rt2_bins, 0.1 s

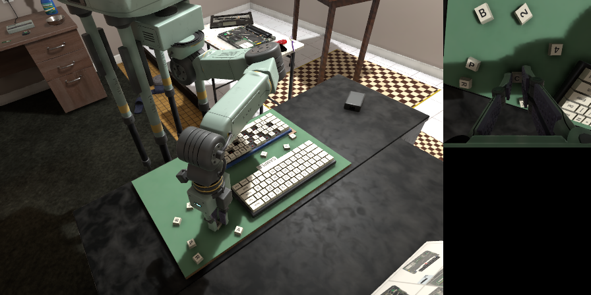R 659 -384 36, 0 0 -100, -9 100 0, 16. Base. Camera 949 -620 635, -51 51 -69, 77 63 -10

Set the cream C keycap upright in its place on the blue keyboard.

0 128 128 130 128 128 128 232 128 128 128
